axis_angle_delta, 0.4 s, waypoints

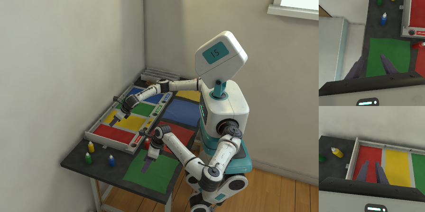R 674 -129 924, 53 -24 -82, -42 -91 0, 26. L 473 254 959, 34 -6 -94, -18 -98 0, 64. Base. Camera 454 1217 2058, -4 -80 -60, -100 5 1

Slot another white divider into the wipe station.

right position: -6.4 -13.1 -0.2; rotation: -0.05 0.89 -0.45 0.6; gripper: 2.6
left position: 0.0 0.0 0.0; rotation: 0.83 -0.54 -0.16 0.1
base: 0.0 0.0 0.0
